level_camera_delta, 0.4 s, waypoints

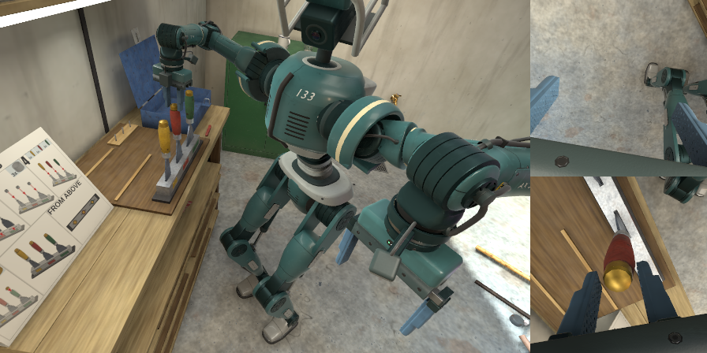R -238 446 900, -1 100 0, 93 1 -37, 36. L 204 358 232, 0 100 0, -55 0 83, 110. Base. Camera 1481, 8 61 79, 99 -13 0

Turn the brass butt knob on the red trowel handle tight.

R500500500500519500464 B500500500
